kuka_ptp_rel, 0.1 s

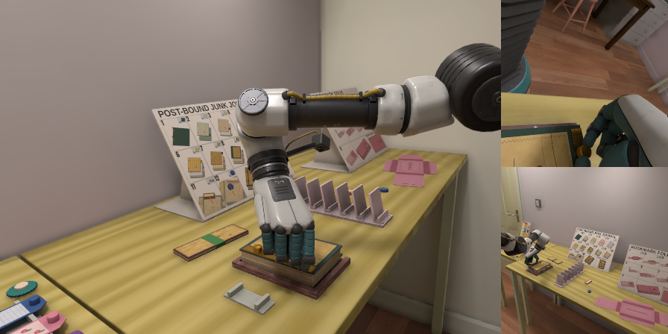R joints 41 22 49 51 -104 -108, 485 -337 813, 0 0 -100, -15 99 0, 3, tips 17 33 105, 18 58 107, 6 43 72, -10 40 64, -22 40 58. Torso joints 393. Base. Camera 587 124 1092, -9 -96 -25, -99 10 -5

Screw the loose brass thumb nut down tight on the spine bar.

PTP_REL {A1 -4.95, A2 1.78, A3 7.37, A4 3.28, A5 4.92, A6 10.35}
GRIP(0.0)
SET_index({index_x 0.2, index_y -1.5, index_z -0.3})
SET_middle({middle_x 0.1, middle_y 0.0, middle_z -1.9})
SET_ring({ring_x 0.0, ring_y 0.0, ring_z -1.8})
